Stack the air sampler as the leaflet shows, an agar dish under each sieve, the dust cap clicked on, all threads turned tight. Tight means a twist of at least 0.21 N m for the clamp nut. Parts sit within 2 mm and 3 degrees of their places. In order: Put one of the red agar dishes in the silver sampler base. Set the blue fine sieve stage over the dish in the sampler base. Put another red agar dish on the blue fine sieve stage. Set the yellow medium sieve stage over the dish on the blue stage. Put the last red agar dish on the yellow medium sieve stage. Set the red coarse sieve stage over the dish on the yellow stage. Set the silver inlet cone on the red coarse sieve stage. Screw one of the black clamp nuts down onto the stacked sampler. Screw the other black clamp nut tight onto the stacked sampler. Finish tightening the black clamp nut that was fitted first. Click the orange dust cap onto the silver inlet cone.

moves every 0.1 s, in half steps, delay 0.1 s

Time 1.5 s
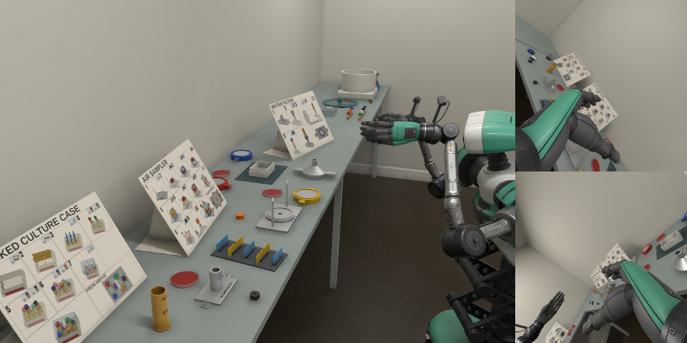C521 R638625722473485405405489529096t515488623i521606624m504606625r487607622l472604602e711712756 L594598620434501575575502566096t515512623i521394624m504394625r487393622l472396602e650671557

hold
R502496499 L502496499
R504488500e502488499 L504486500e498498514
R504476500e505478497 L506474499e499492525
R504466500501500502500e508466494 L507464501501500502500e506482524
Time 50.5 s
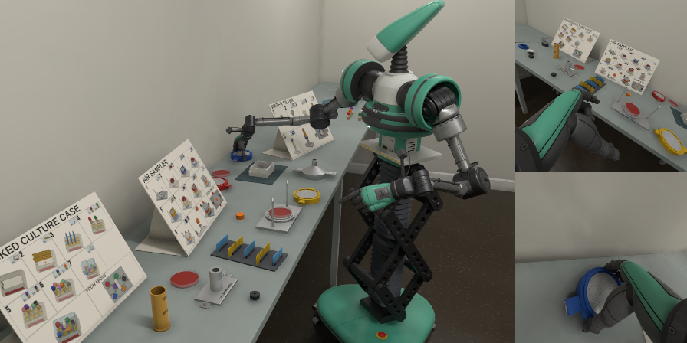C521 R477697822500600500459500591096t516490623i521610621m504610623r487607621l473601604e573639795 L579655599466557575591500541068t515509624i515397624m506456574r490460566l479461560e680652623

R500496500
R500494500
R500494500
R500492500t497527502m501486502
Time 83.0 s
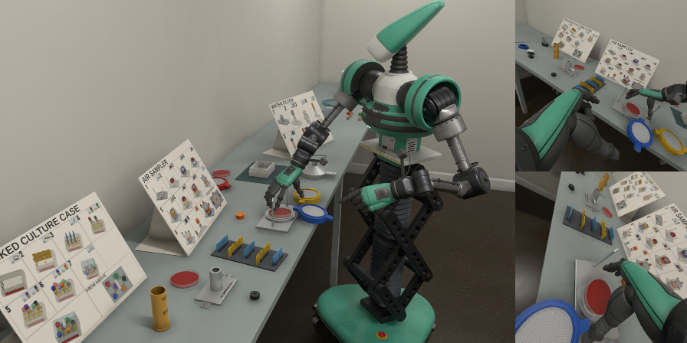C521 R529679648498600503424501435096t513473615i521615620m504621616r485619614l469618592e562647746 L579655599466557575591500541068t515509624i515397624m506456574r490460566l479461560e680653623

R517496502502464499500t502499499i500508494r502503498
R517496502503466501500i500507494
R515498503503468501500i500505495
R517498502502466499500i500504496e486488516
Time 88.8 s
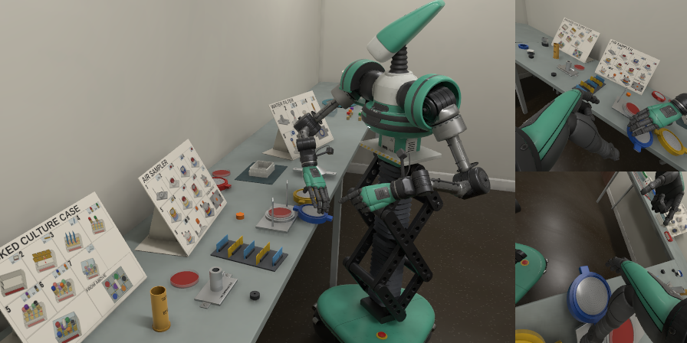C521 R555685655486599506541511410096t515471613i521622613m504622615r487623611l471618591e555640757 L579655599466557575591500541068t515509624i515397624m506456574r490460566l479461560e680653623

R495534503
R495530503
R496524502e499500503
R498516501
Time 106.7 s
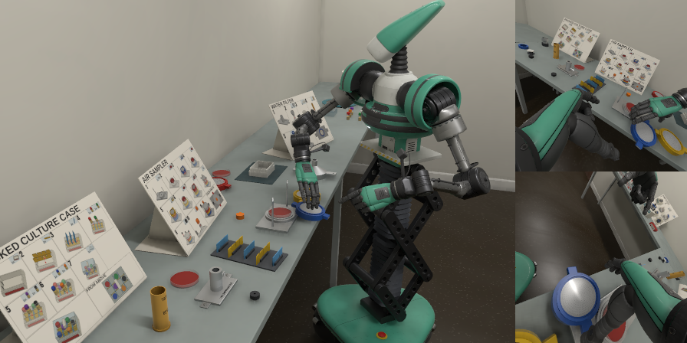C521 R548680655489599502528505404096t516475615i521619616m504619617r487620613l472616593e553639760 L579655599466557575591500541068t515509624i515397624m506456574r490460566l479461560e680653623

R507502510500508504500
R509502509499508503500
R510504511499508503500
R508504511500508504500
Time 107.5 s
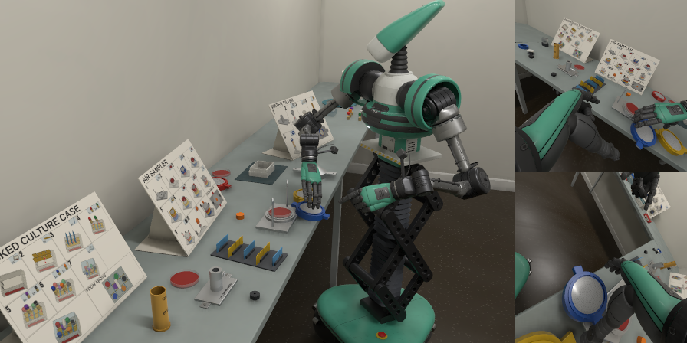C521 R552681659484599502517505401096t516475615i521619616m504619617r487620613l472616593e556641766 L579655599466557575591500541068t515509624i515397624m506456574r490460566l479461560e680653623

R504506507501504502500
R502506504
R503504501500502500500
hold
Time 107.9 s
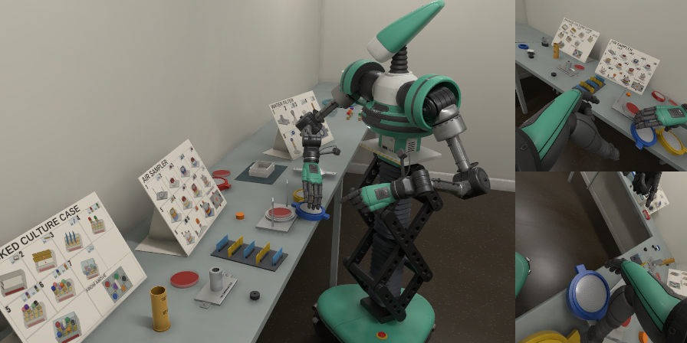C521 R552682661483599503513505401096t516475615i521619616m504619617r487620613l472616593e557641767 L579655599466557575591500541068t515509624i515397624m506456574r490460566l479461560e680653623

hold
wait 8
R504508500
R510518497
R505528497497500499500
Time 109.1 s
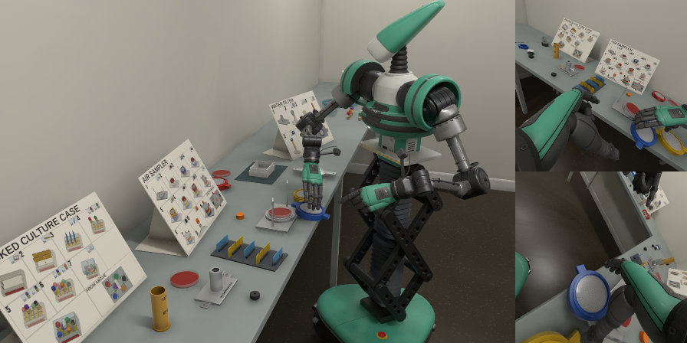C521 R553684661483599503513505401096t516475615i521619616m504619617r487620613l472616593e558642767 L579655599466557575591500541068t515509624i515397624m506456574r490460566l479461560e680653623

R498532501
R496534505500500500500
R495530503
R496522500
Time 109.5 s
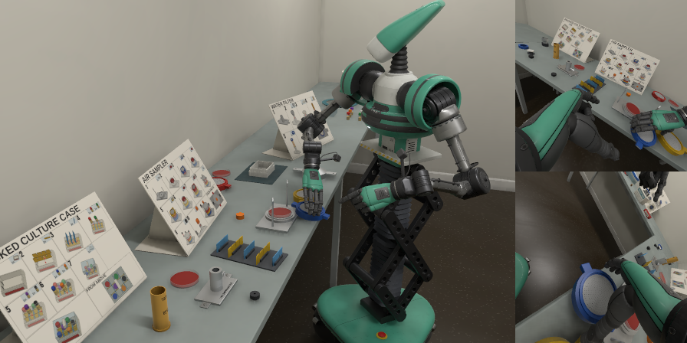C521 R553690660484599502513505401096t516475615i521619616m504619617r487620613l472616593e560643768 L579655599466557575591500541068t515509624i515397624m506456574r490460566l479461560e680653623

R496516502
R498510501
R500506500
hold
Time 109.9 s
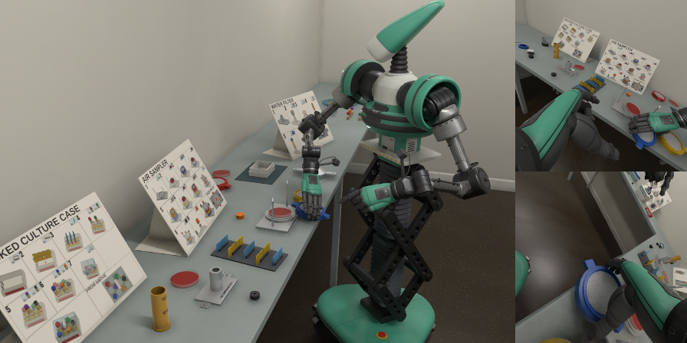C521 R552694660484599502513505401096t516475615i521619616m504619617r487620613l472616593e560644768 L579655599466557575591500541068t515509624i515397624m506456574r490460566l479461560e680653623

hold
Rt499502502i500498502m500498502r500498502l500499501
Rt500505503i500495503m500496503r500495503l500497503
Ri500495504m500495504r500495503l500497503
Ri500495503m500495503r500495503l500496503
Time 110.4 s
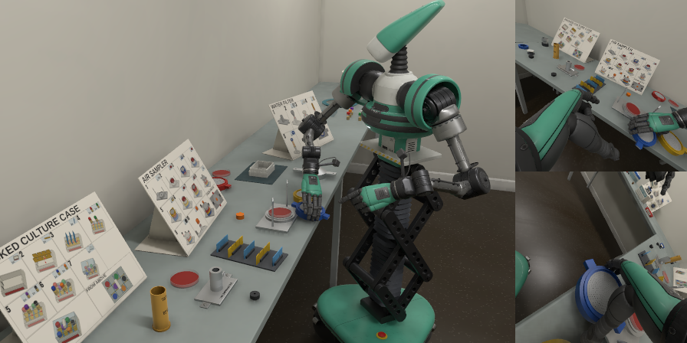C521 R552694660484599502513505401096t515476617i521617618m504617619r487618615l472615594e560644768 L579655599466557575591500541068t515509624i515397624m506456574r490460566l479461560e680653623

Ri500500499m500495503r500496503l500495504
Rt500502501i500500499m500494503r500496503l500495504
Rt500502501m500495503r500495503l500495504
Rt500502502i500502500m500500499r500495503l500496503
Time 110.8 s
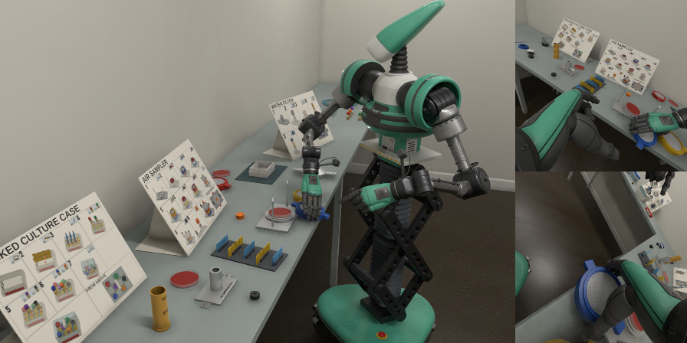C521 R552694660484599502513504401096t516480619i521615618m504612623r487612619l472610599e560644768 L579655599466557575591500541068t515509624i515397624m506456574r490460566l479461560e680653623

Rt500502502i500502500m500502499r500495502l500494504
Rt500504503m500502499r500494501
Rt500506503r500495500l500496502
Ri500497501m500499500r500501500l500499500
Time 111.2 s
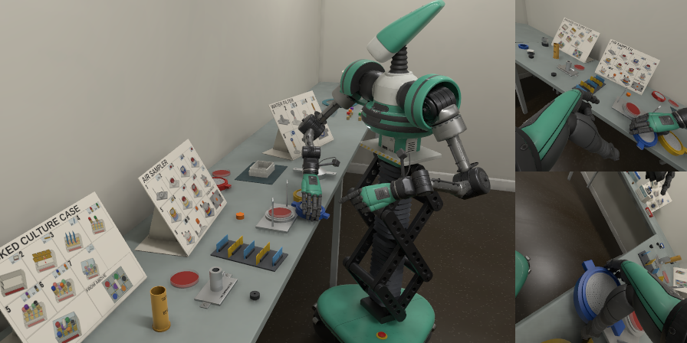C521 R552694660484599502513505401096t515483621i521617618m504612623r487606622l472603603e560644768 L579655599466557575591500541068t515509624i515397624m506456574r490460566l479461560e680653623

Rt500515504i500490504m500496501l500503498
R500500500t500526505i499485505m500492501
Rt500534504i499483505m500489502r501495501
Rt500530503m500488502r501493502
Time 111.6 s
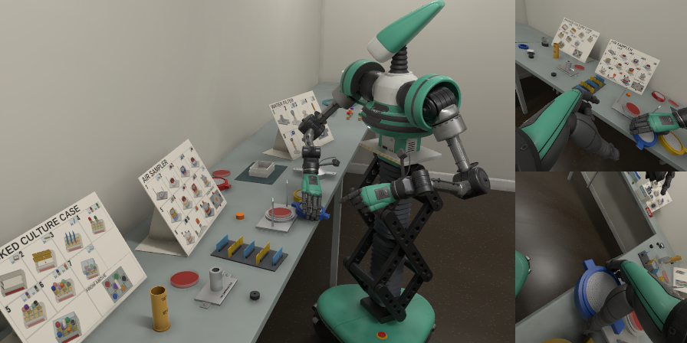C521 R552694660484599503513505401096t516489623i521612620m504612623r487608621l472604602e560644768 L579655599466557575591500541068t515509624i515397624m506456574r490460566l479461560e680653623

Ri499484505r501492502
Rt499528503m501487502r501493502
hold
hold
hold
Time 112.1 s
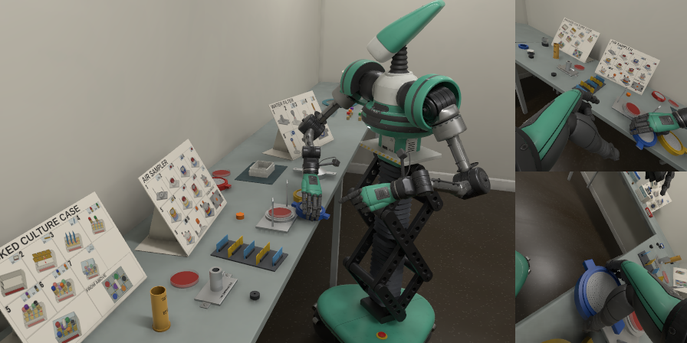C521 R552694660484599502513505401096t516490623i521611621m504611623r487607622l472605602e560644768 L579655599466557575591500541068t515509624i515397624m506456574r490460566l479461560e680653623

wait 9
Rt498529503r501493502
hold
hold
hold
hold
hold
hold
hold
R500498500
R500496500
R500494500
R500492500
R500490500
R500490500
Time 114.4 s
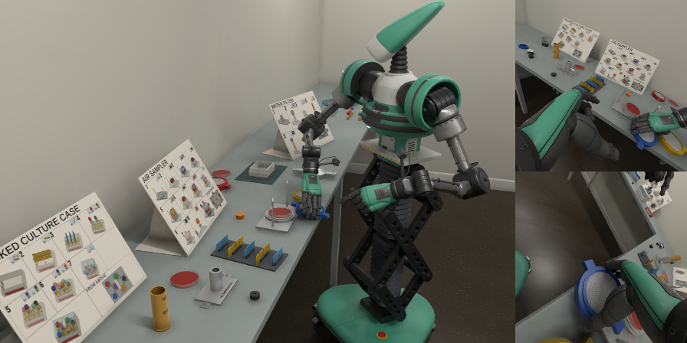C521 R552693661484599503513505401096t516489623i521611621m504611623r487607622l472605602e560644768 L579655599466557575591500541068t515509624i515397624m506456574r490460566l479461560e680653623

R500488500t498529503i499486504r501493502
hold
R499494498
hold
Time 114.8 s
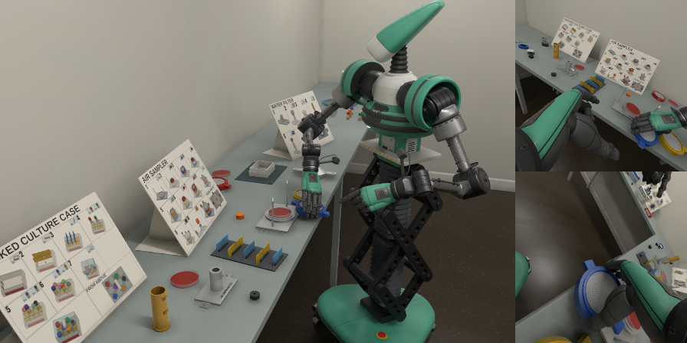C521 R552691661484599502513505401096t515489623i521611621m504611623r487607622l472605602e560644768 L579655599466557575591500541068t515509624i515397624m506456574r490460566l479461560e680653623

hold
hold
hold
hold
hold
hold
hold
hold
hold
hold
hold
hold
hold
hold
hold
hold
hold
hold
hold
hold
hold
hold
Rt498528503i499487504m501487502
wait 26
Rm501486503
hold
hold
R502492499
R502486499
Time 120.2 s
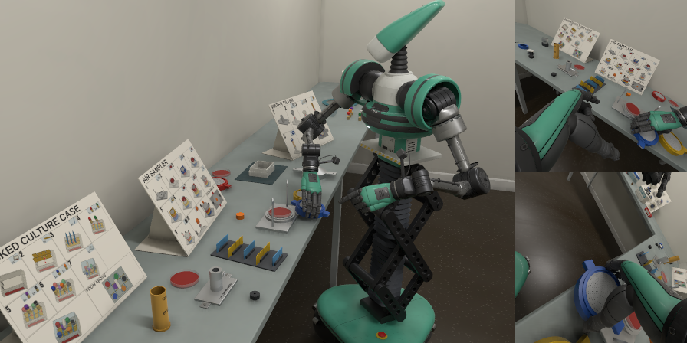C521 R552691660484599503513505401096t515489623i521611621m504611624r487606622l472605602e560644768 L579655599466557575591500541068t515509624i515397624m506456574r490460566l479461560e680653623

R498476496
R495468491499498498500
R490464481499496494500
R482466473498494492500
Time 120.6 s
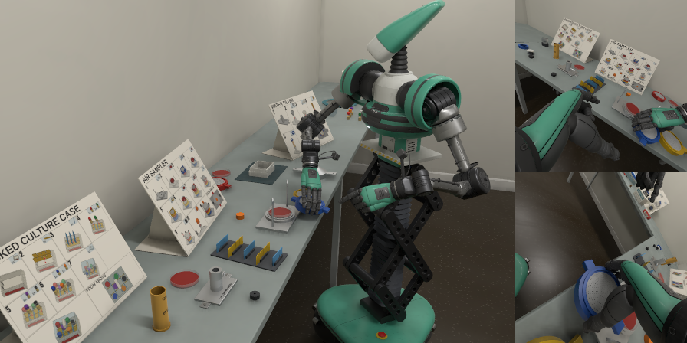C521 R552686659485599502514504401096t515489623i521611621m504611624r487606622l472605602e559643767 L579655599466557575591500541068t515509624i515397624m506456574r490460566l479461560e680653623

R473470469497492490500
R467478467497492490500
R462486470497492490500
R457490473497492490500
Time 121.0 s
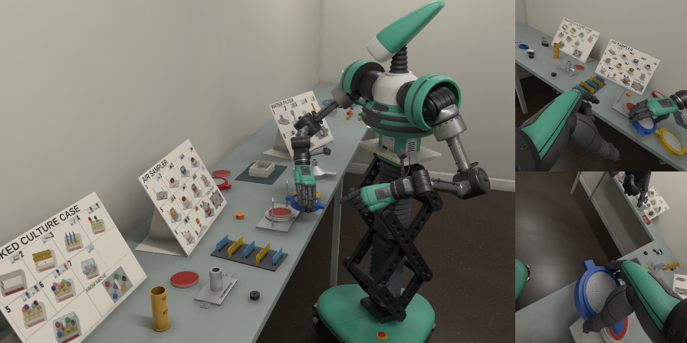C521 R546681653491600500520502402096t515489623i521611621m504611624r487606622l472605602e555640760 L579655599466557575591500541068t515509624i515397624m506456574r490460566l479461560e680653623

R453496479497492490500
R451500487498494492500
R450500495497496495500
R451502501498496496500
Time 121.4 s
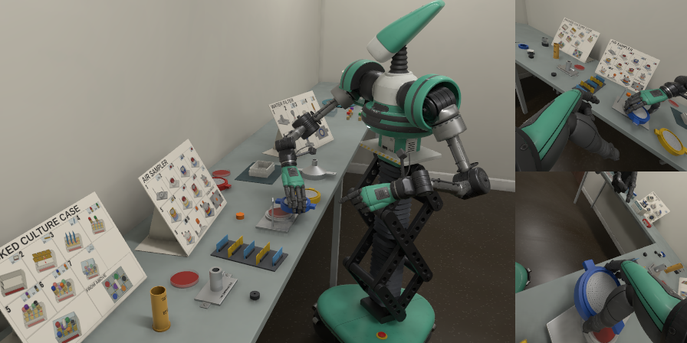C521 R536681649498600499526500403096t515489623i521611621m504611624r487606622l472605602e552638753 L579655599466557575591500541068t515509624i515397624m506456574r490460566l479461560e680653623

R454502506498498496500
R459502508499498498500
R466500509
R472500510
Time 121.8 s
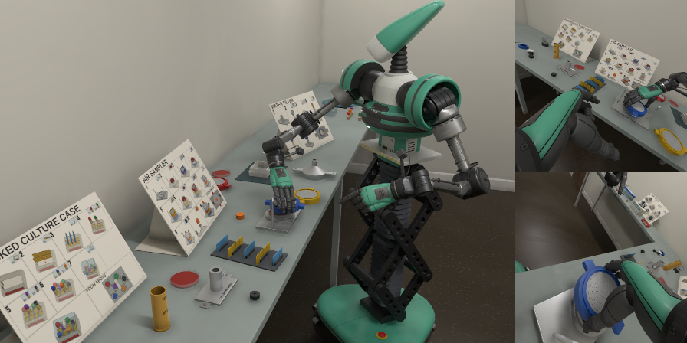C521 R526682650500600499528498404096t515489623i521611621m504611624r487606622l472605602e551636750 L579655599466557575591500541068t515509624i515397624m506456574r490460566l479461560e680653623

R481500510
R488500506
R495498503
hold
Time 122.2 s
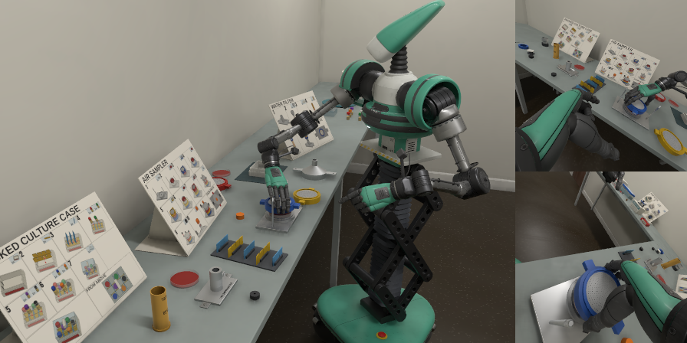C521 R522683651500600499528499404096t515489623i521611621m504611624r487606622l472605602e550635750 L579655599466557575591500541068t515509624i515397624m506456574r490460566l479461560e680653623

hold
hold
Rt499527504i498488504r502492501
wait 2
Rt499529504m500487501r502495501
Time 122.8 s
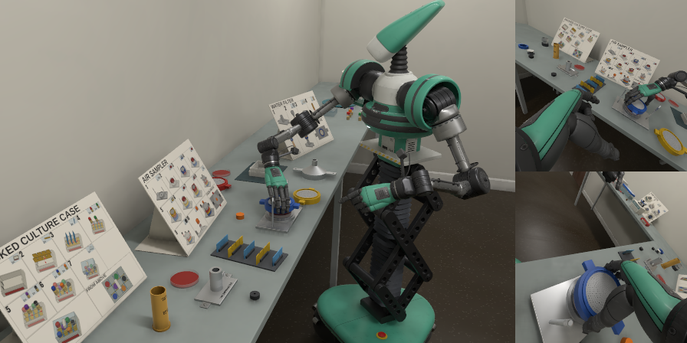C521 R522683651500600499528499404096t515488623i521611621m504610624r487606622l472605602e550635750 L579655599466557575591500541068t515509624i515397624m506456574r490460566l479461560e680653623

hold
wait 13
Ri499489503r501495502
hold
Rr501493502
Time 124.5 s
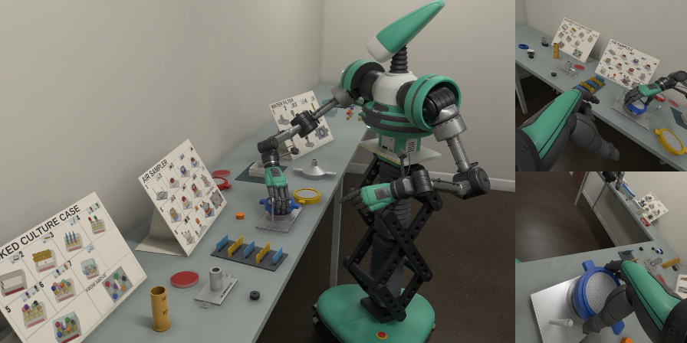C521 R522683651500600499528499404096t515488623i521610621m504610624r487606622l472605602e550635750 L579655599466557575591500541068t515509624i515397624m506456574r490460566l479461560e680653623

hold
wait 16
R504516503497500504500
R505532506497498506500
R505532506
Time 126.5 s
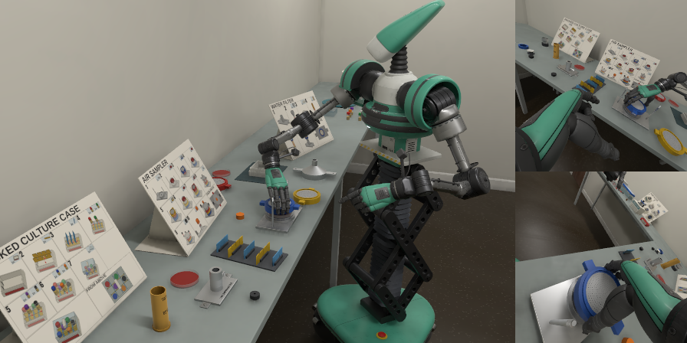C521 R523685652498600498528498404096t515488623i521610621m504610624r487606622l472605602e551636750 L579655599466557575591500541068t515509624i515397624m506456574r490460566l479461560e680653623

R501518502499500503500
R500512500
R500510500
hold
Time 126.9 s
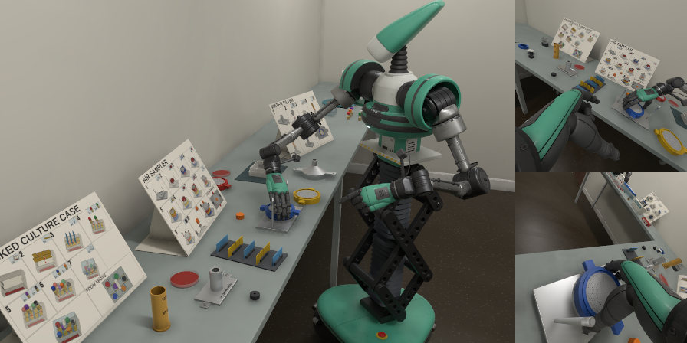C521 R523690652497600497528498404096t515488623i521610621m504610624r487606622l472605602e552638751 L579655599466557575591500541068t515509624i515397624m506456574r490460566l479461560e680653623

hold
hold
hold
hold
hold
hold
hold
Rt499530504i499491503
hold
R500500500
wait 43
R500498500
R500496500t498530504m501487502
R500494500
R501496497
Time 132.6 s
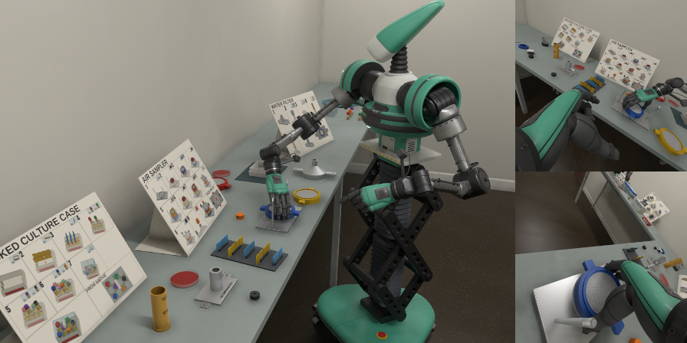C521 R523690652497600497528498404096t515488623i521611621m504610624r487606622l472605602e552638751 L579655599466557575591500541068t515509624i515397624m506456574r490460566l479461560e680653623

R501498497
R502502499500500500500t498522503i500493502m501490501r501495501
Rt499507502i500498501m500497501r500498500
Rt500499500i500501500m500501500r500501500
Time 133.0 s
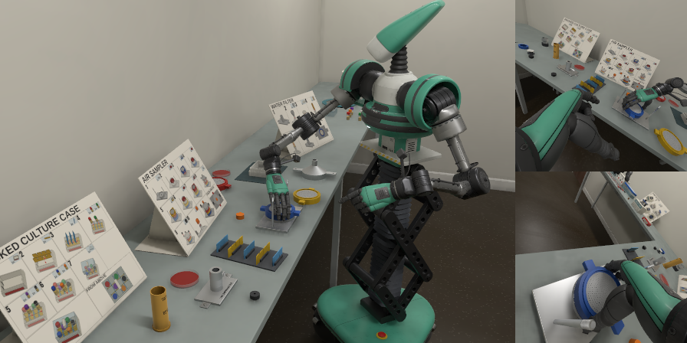C521 R523690652497600497528498404096t515488623i521611621m504610624r487606622l472605602e552638751 L579655599466557575591500541068t515509624i515397624m506456574r490460566l479461560e680653623

Rt500499500i500501499m500501499r500501500l500502499
Rt501500500i500501499m500502499r500502499l500503498
Rt501500500i500502498m500502498r500502498l500503498
Rt500496499i500506496m500505497r500505497l500505496
R500500500t500488493i500511492m500508494r501509495l500509493
Rt499491494i500508495m500505496r501508495
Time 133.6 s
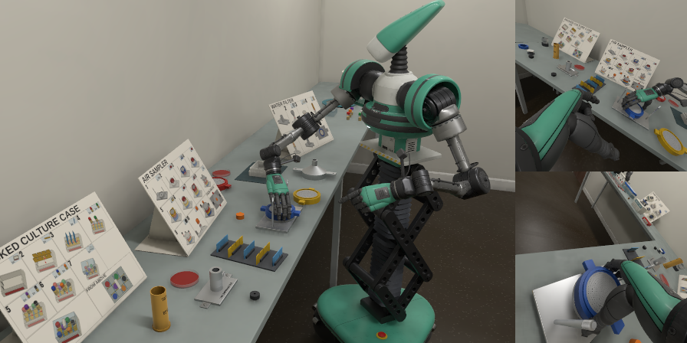C521 R523690652497600497528498404096t516484622i521615618m504614621r486610620l471609599e552638751 L579655599466557575591500541068t515509624i515397624m506456574r490460566l479461560e680653623

Rt500496496i500503498m500500499l500503498
Ri500498502
Rt500501500i500496503
Ri500496503
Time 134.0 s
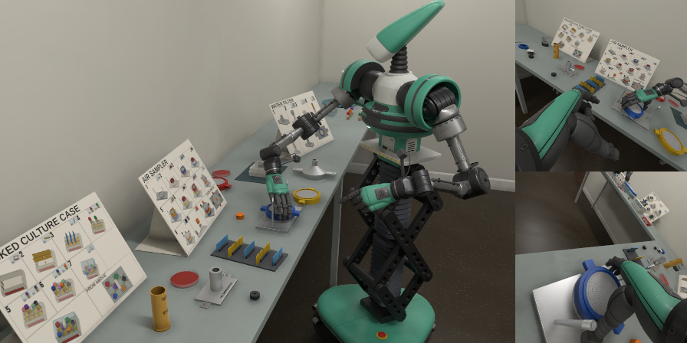C521 R523690652497600497528498404096t515476616i521622613m504618618r487618615l471615594e552638750 L579655599466557575591500541068t515509624i515397624m506456574r490460566l479461560e680653623

Ri500496503
hold
hold
R500498500
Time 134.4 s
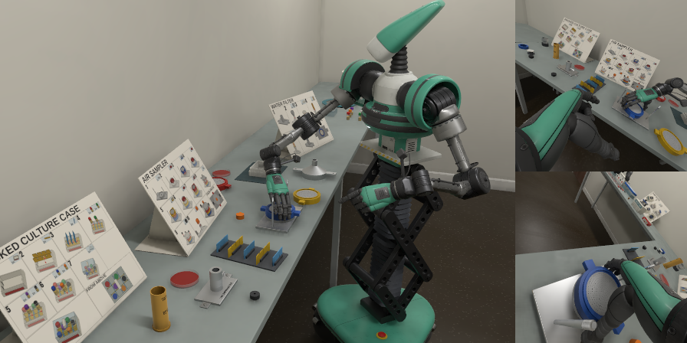C521 R523690652497600497528498404096t515477616i521617617m504618619r487618615l471615594e552638750 L579655599466557575591500541068t515509624i515397624m506456574r490460566l479461560e680653623

R500494500
R500486500
R500476500
R500464500e488484506
R500450500
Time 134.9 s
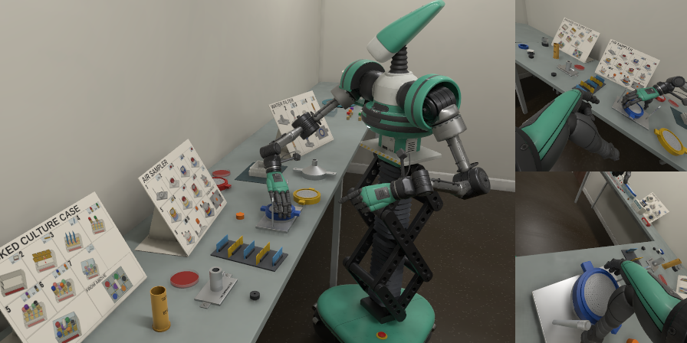C521 R523686652497600497528498404096t515477616i521617618m504618619r487618615l471615594e551636751 L579655599466557575591500541068t515509624i515397624m506456574r490460566l479461560e680653623

R500444500
R500464500
R500486500
hold
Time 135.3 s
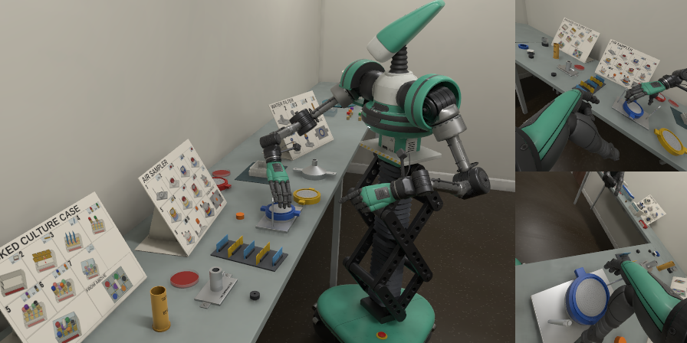C521 R523678652496600497528498404096t515477616i521617618m504618619r487618615l471615594e549634752 L579655599466557575591500541068t515509624i515397624m506456574r490460566l479461560e680653623

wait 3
Rt500500501i499499501m500496501r500499500
Rt503503503i497496503m500476501r500486504l501495504
Rt500507505i495492505m501440485r500450498l502470512
Rt500510505i496490505m502437465r502429471l506436500
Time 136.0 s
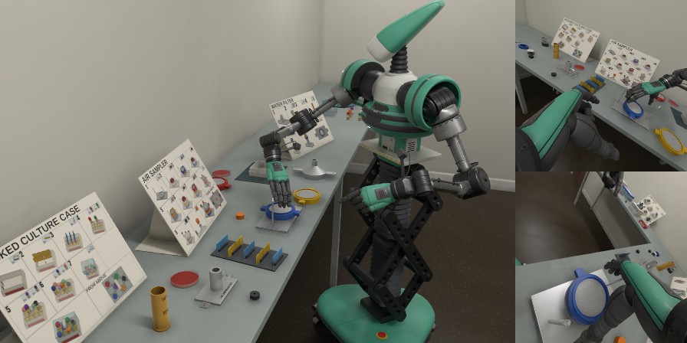C521 R523678652497600497528498404096t516477618i520616619m504609620r487614616l472614595e549634752 L579655599466557575591500541068t515509624i515397624m506456574r490460566l479461560e680653623

Ri497492503m502460460r503444453l507433468
Rt500505502m502485472r502476460l504460455
Rl502490468
Rm500498495l500500488
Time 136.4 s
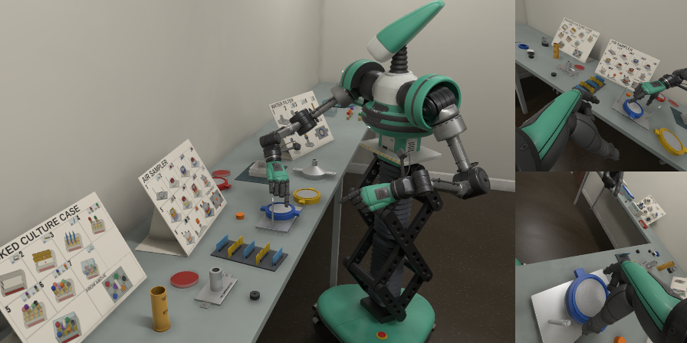C521 R523678652497600497528498404073t516487623i515605624m506544577r490540572l478538567e549634752 L579655599466557575591500541068t515509624i515397624m506456574r490460566l479461560e680653623

Rr500500498l500501497
Rm500500499r501500498l501500498
Rr501500498l501500499
R494498510499504498500r500500498
R481498533498514496500r500500498
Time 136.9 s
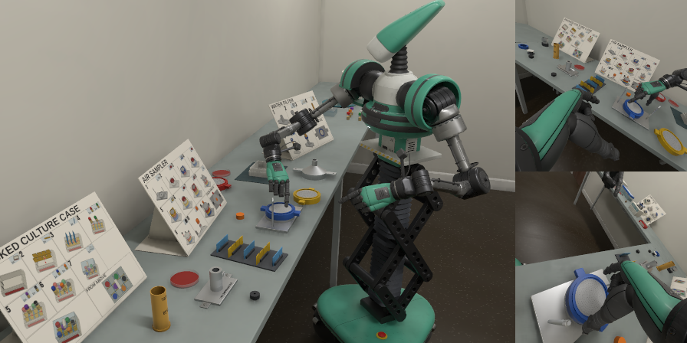C521 R523678652497600497528498404072t516488623i515605623m506543574r490540569l479539560e549634752 L579655599466557575591500541068t515509624i515397624m506456574r490460566l479461560e680653623

R466498556497524495500
R457500574495530491500
R454500580494534492500r500500499
R453500583494534492500
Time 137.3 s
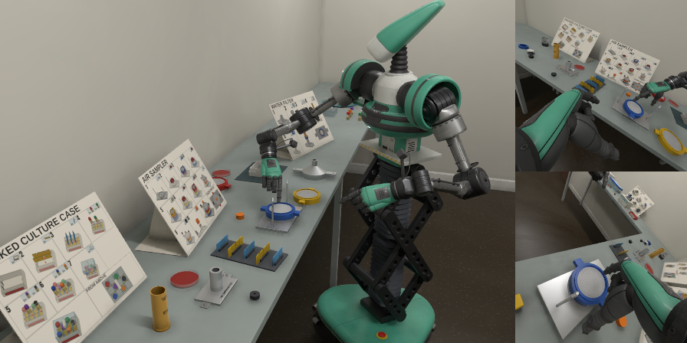C521 R517677662500600495513495401072t516488623i515605623m506543574r490540567l479539560e550634762 L579655599466557575591500541068t515509624i515397624m506456574r490460566l479461560e680653623

R453500583495534491500
R453500583495536491500
R452500581495536491500
R453500583495534491500
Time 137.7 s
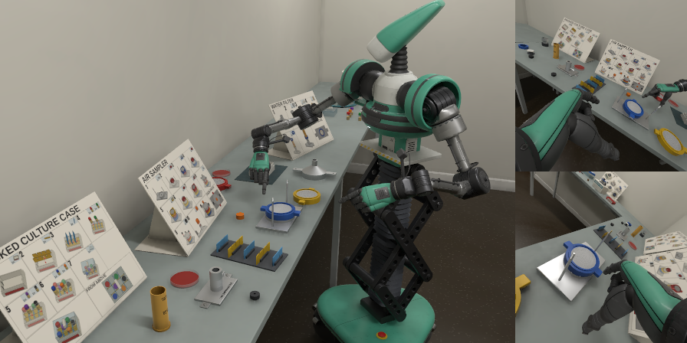C521 R506678682505599489483490402072t516488623i515605623m506543574r490540566l479539560e555633781 L579655599466557575591500541068t515509624i515397624m506456574r490460566l479461560e680653623

R453500583495534491500
R453500583495534491500
R452500581494534492500e515480546
R452502581494534492500
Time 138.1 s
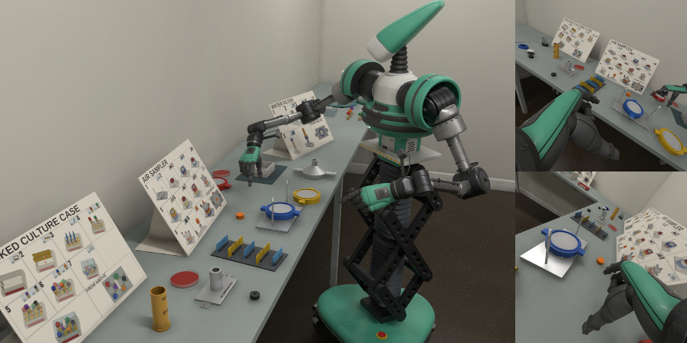C521 R497678697509598484461489409072t516488623i515605623m506543574r490540566l479539560e559631789 L579655599466557575591500541068t515509624i515397624m506456574r490460566l479461560e680653623

R453502583495536491500
R453502583495536491500
R455500582495534491500
R455502582495534491500
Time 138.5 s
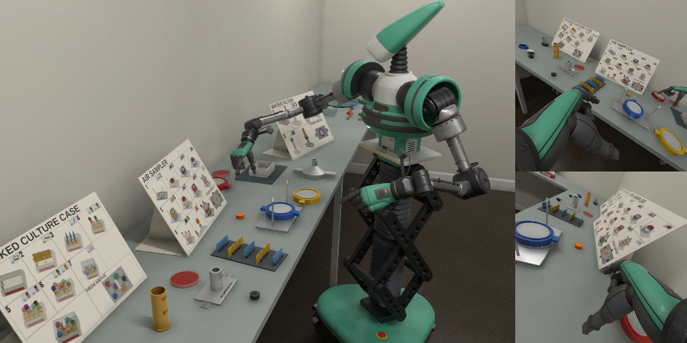C521 R487678715510597477438488422072t516488623i515605623m506543574r490540566l479539560e562627797 L579655599466557575591500541068t515509624i515397624m506456574r490460566l479461560e680653623

R455502582494534492500
R453504583494534492500
R453504583495536491500
R455504582495536491500
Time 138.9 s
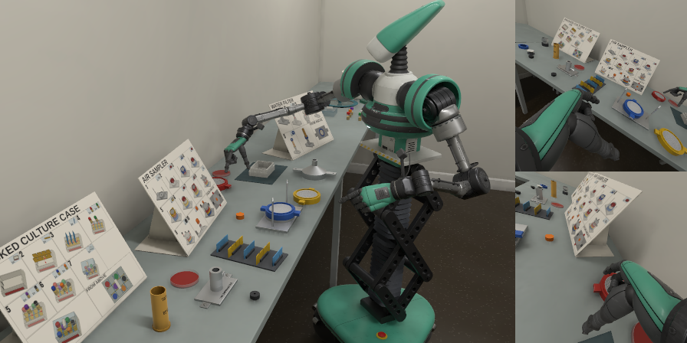C521 R477679732510595470420490441072t516488623i515605623m506543574r490540566l479539560e564624801 L579655599466557575591500541068t515509624i515397624m506456574r490460566l479461560e680653623

R455504582495534491500
R455506582496534493500
R454506580495536494500e493492499
R455510582494536492500e490494494
